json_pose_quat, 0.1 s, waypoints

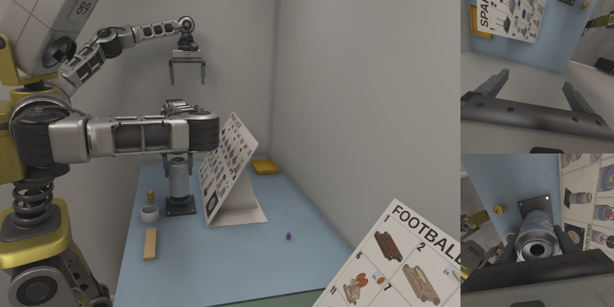R 387 -1 991, 0 0 -100, 95 -31 0, 66. L 547 281 1241, 0 0 -100, -96 27 0, 110. Base. Camera 87 -863 1397, 47 81 -35, 87 -50 1
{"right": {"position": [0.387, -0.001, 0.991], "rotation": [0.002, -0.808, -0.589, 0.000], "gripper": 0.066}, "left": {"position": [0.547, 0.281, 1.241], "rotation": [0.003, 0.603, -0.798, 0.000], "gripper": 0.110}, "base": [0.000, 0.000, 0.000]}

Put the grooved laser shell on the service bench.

{"right": {"position": [0.387, -0.001, 1.031], "rotation": [0.000, -0.806, -0.592, 0.000], "gripper": 0.055}, "left": {"position": [0.546, 0.282, 1.241], "rotation": [0.003, 0.599, -0.800, 0.000]}}
